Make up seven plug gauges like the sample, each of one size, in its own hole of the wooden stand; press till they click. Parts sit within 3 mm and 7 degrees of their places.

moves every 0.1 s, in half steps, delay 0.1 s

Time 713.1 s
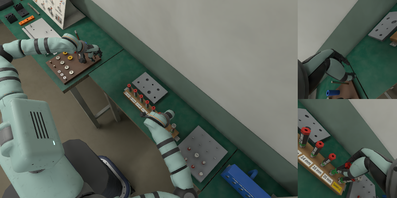C563 R520734338500600501573500569005t514527604i513551605m506538552e528696251 L427722424500600500427500432017t513481604i513440606m505463562e338674390

R498500499
R498504499
R499506497
R501508498
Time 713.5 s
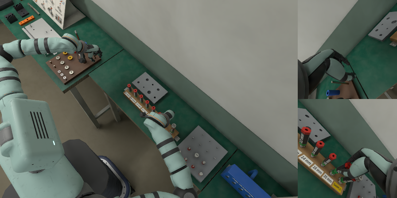C563 R519735338500600501573500569005t514527604i513551605m506538552e528696251 L427722424500600500427500432017t513481604i513440606m505463562e338674390

R501506498
R499504497
R499502497
hold
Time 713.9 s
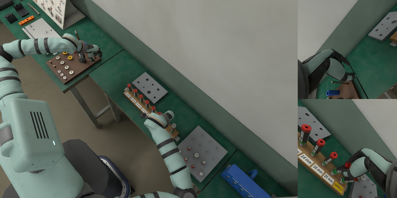C563 R520737338500600501573500569005t514527604i513551605m506538552e528698251 L427722424500600500427500432017t513481604i513440606m505463562e338674390

hold
R497504496t501513496i502487495
R498510495t502521492i504479491m500500501
R500514496t502524490i504477489
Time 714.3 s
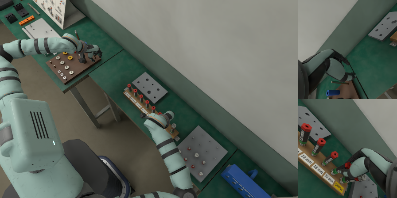C563 R519738338500600501573500569005t514527604i513551605m506538552e528698251 L427722424500600500427500432017t513481604i513440606m505463562e338674390

R500516496
R499518497i504477489
R499522497m500500499
R501522498
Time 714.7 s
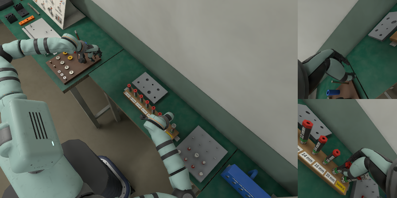C563 R519740338500600501573499569004t514528604i515551605m506538553e527700250 L427722424500600500427500432017t513481604i513440606m505463562e338674390

hold
R500506496
R500494496
R500486496
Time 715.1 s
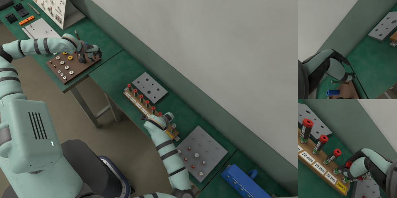C563 R519740338500600501573499569004t513527604i514550605m506538552e527700250 L427722424500600500427500432017t513481604i513440606m505463562e338675390

R498482495
R497482496
hold
hold
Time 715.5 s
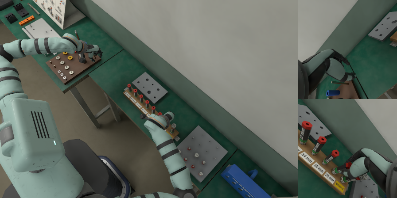C563 R519738338500600501573499569004t513527604i514550605m506538552e528698250 L427722424500600500427500432017t513481604i513440606m505463562e338674390

hold
hold
R499502497
R499508497t502519493i503482493
